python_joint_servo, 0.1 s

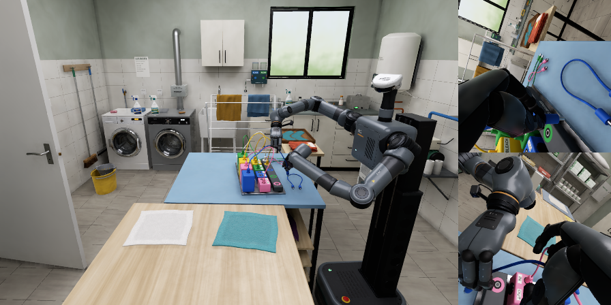R joints 87 81 -77 108 134 -49 -39, 558 -132 227, 1 19 -98, 29 94 18, 30, tips 17 15 109, 27 78 110, 6 44 75, -13 40 66. L joints 41 27 -38 94 -101 61 109, 496 -114 123, 38 -32 -87, 35 92 -19, 0, tips 16 -39 125, 24 -54 125, 6 -48 125, -13 -47 121. Torso joints 704. Base. Camera 910 1293 736, -5 -94 -34, -100 5 0
right.servo_j([1.516, 1.414, -1.350, 1.888, 2.344, -0.850, -0.689])
right.gripper.move(0.030)
right.move_thumb(0.017, 0.015, 0.109)
right.move_index(0.027, 0.078, 0.110)
right.move_middle(0.006, 0.044, 0.075)
right.move_ring(-0.013, 0.040, 0.066)
left.servo_j([0.724, 0.465, -0.665, 1.641, -1.767, 1.064, 1.906])
left.gripper.move(0.000)
left.move_thumb(0.016, -0.039, 0.125)
left.move_index(0.024, -0.054, 0.125)
left.move_middle(0.006, -0.048, 0.125)
left.move_ring(-0.013, -0.047, 0.121)
torso.move(0.704)
base.move(0.000, 0.000, 0.000)

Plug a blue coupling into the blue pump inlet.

right.servo_j([1.425, 1.423, -1.267, 1.860, 2.500, -0.808, -0.805])
right.gripper.move(0.032)
right.move_thumb(0.017, 0.013, 0.110)
right.move_index(0.027, 0.079, 0.110)
right.move_ring(-0.013, 0.041, 0.066)
left.servo_j([0.727, 0.470, -0.674, 1.700, -1.891, 0.996, 2.038])
left.move_thumb(0.017, -0.051, 0.121)
left.move_index(0.023, -0.047, 0.123)
left.move_middle(0.006, -0.045, 0.124)
left.move_ring(-0.012, -0.047, 0.121)
